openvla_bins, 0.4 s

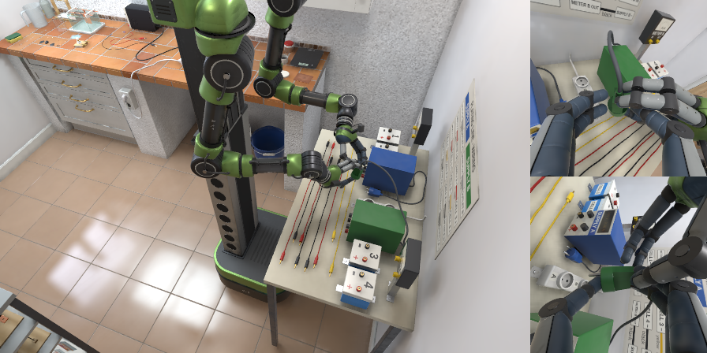R 335 -15 1284, 88 -13 45, 20 -76 -62, 40, tips 0 -28 144, 12 29 146, -12 29 146. L 342 -48 1283, 34 94 -8, -80 24 -55, 30, tips 0 24 145, 12 -23 147, -12 -23 147. Base. Camera 1180, -4 -65 -76

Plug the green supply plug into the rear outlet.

128 128 128 128 128 128 50 128 128 128 128 128 128 128 128 128 130 135 128 128 128 128 60 128 128 129 128 128 128 128 128 128 128 128 128
